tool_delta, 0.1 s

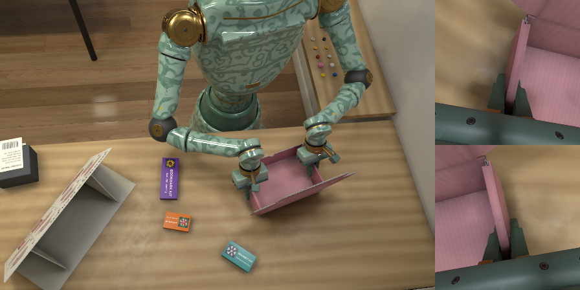R 191 1212 379, 13 92 -37, -93 -2 -36, 10. L 415 1209 468, 15 92 -37, -93 0 -38, 9. Base. Camera 1243, 6 91 42, 100 -7 0

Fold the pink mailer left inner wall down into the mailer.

R500503501499500500490 L500499500500500500495 B500500500
